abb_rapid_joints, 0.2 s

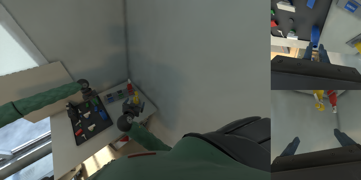R joints -7 13 -43 140 -63 -96 54, 491 -130 348, 78 -52 -36, 56 83 0, 110. L joints 64 47 -87 103 89 -80 -110, 666 191 207, -29 -17 -94, 30 -95 8, 20. Torso joints 945. Base. Camera 136 -19 901, 63 -19 -75, -29 -96 0
T_ROB_R: MoveAbsJ [-6.6,13.0,-43.5,139.8,-63.0,-95.8,54.2], vmax, fine, tool0;
T_ROB_R: g_MoveTo 110.0;
T_ROB_L: MoveAbsJ [63.6,47.2,-86.6,102.5,88.6,-79.8,-110.1], vmax, fine, tool0;
T_ROB_L: g_MoveTo 19.8;
Set_torso [944.8];
Set_base [0.0,0.0,0.0];

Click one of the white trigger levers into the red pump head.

T_ROB_R: MoveAbsJ [-6.6,13.0,-43.4,139.8,-62.9,-95.8,54.2], vmax, fine, tool0;
T_ROB_L: MoveAbsJ [60.9,52.1,-86.1,104.4,90.3,-78.8,-111.3], vmax, fine, tool0;
